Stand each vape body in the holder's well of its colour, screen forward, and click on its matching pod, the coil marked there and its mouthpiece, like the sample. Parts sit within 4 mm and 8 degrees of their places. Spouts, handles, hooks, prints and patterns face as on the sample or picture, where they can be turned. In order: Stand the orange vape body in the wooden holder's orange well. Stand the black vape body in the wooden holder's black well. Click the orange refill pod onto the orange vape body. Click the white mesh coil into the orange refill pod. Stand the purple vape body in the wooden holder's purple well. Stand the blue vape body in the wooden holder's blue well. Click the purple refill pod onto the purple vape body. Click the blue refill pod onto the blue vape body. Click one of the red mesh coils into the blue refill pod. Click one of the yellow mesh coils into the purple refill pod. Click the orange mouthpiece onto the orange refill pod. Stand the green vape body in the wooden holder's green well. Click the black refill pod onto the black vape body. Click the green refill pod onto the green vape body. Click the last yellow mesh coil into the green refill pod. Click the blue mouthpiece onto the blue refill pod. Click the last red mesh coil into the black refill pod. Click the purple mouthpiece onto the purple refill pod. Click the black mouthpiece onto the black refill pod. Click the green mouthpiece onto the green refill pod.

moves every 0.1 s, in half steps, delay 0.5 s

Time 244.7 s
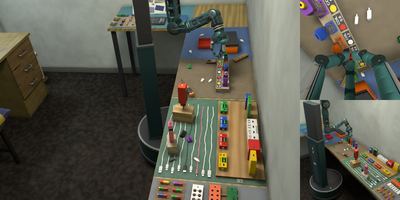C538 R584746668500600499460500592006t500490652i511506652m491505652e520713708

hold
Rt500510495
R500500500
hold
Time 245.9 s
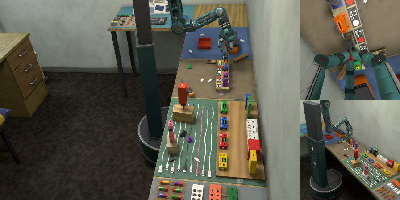C538 R596749678500600500452500588006t500490652i511506652m491505652e526712707

R500516500
hold
hold
hold
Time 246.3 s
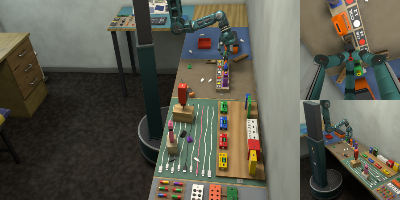C538 R596755678500600500452500588006t500490652i511506652m491505652e524712707

R500498500t500505498i493496496m507496496
Rt500501500i499500500m501500500
R500498500t500499500i501500500m499500500
R500498500t500499500i501501500m499501500
R500496500t500498499i502501499m499501499
R500494500t500497499i502501499m498501499
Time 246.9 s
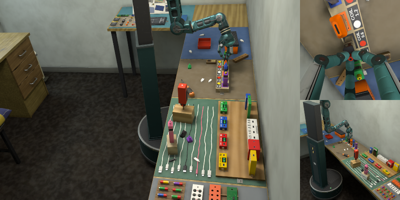C538 R596758678500600500452500588006t500490652i511506652m491505652e523712707

R498488500t500494500i505503500m495503500
R498486500i503502501
R498490500
Rt500498500
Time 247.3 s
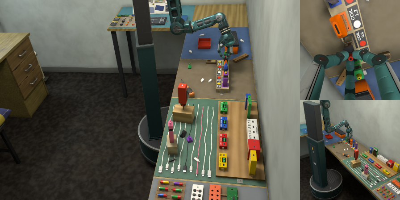C538 R596757678500600500452500588010t500488652i513507653m489506653e523712707

hold
hold
R500498500t500502500i497498500m503498500
R500498500500500502500t500504500i495497500m505497500
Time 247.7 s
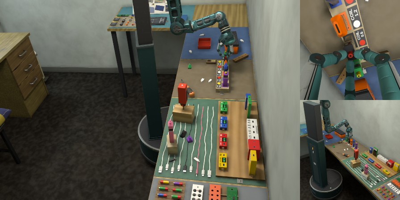C538 R595755678501600500452500588020t500482652i517510652m484509652e524712707

hold
R500502500t500504501i495497500m505497500
Rt500504501i495497500m505497500
Rt500505500i495497500m505497500
Rt500506500i495497500m505497500
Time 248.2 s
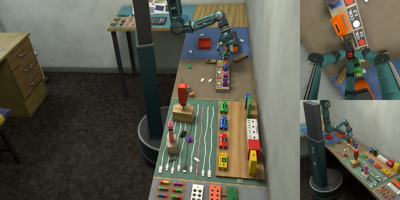C538 R595755678500600500452500588019t500482652i516509653m485509653e524712707

R498502500t500506499i495497499m505497499
R498506502t500506499m504498499
R498512502t500504498i494496497m506496497
R496516502500500502500t500504497i493496496m507496496
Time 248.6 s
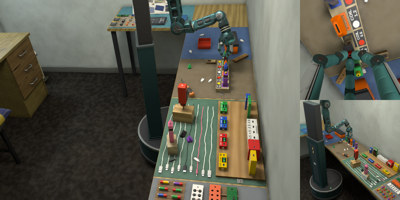C538 R595755678500600500452500588007t500487653i510506653m491505653e524712707

R494520502t500507497i490494495m509495495
R494524500t500507497i489494494m510494495
R492528500502500504500t500508496i488493493m511494494
R492530500t500509496m512493494
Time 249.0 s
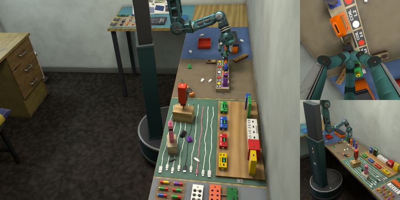C538 R595755678500600500452500588000t500492653i507504654m493504653e524712707

Rt500509495i486492492m513493493
Rt500510495i485492491m514492492
Rt500511494i484491490m515491491
R492524502
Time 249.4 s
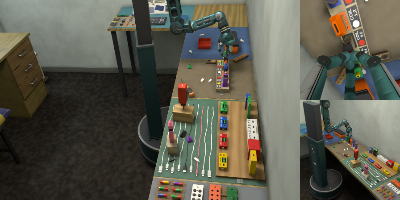C538 R595756678501600500452500588000t500492653i507504653m494503652e524712707

R496512502500500504500t500499498i496497496m504498497
R500498500500500502500t500478501i517510500m482510501
R504486498500502498500t500466501i527515500m472516501
R506472496498506496500t500472501i531518501m468518501
R510458492494520488500t500481499
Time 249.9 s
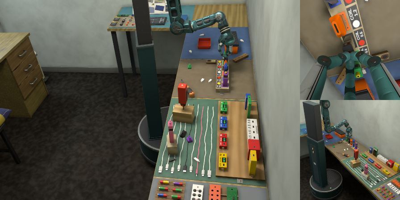C538 R595756678501600500452500588000t500493652i507504653m494503652e524712707

R518446486492536480500t500491499
R524438480494548472500
R530434476495556468500
R530434474497560464500
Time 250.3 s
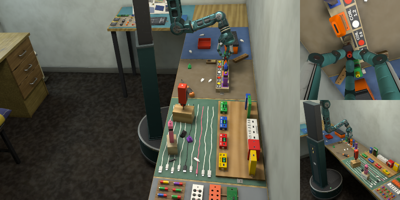C538 R595754678501600500453500588043t500467653i524514653m476514653e524713707

R530436474501558462500
R530436474505556460500
R528438474507554460500
R526444476509550462500
